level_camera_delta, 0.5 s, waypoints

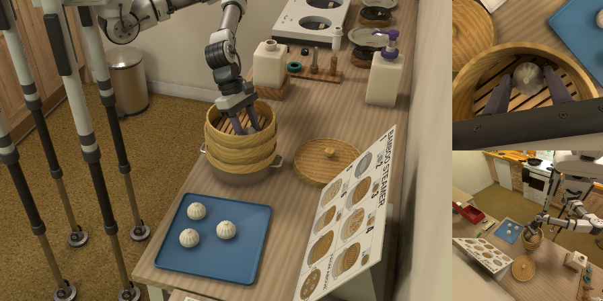R 40 812 1058, 33 89 -30, -68 0 -74, 49. Base. Camera 972, -2 64 77, 100 3 0

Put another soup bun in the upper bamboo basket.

R501480500500500500511 B500500500
